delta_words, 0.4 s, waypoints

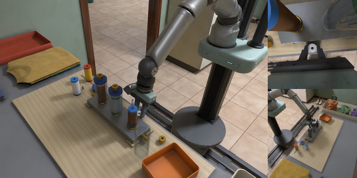R 32 657 651, -13 99 -11, -67 0 74, 29. Base. Camera 688, 1 63 78, 100 -1 0

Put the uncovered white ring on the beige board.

R down 4 tipaway 0 close 9
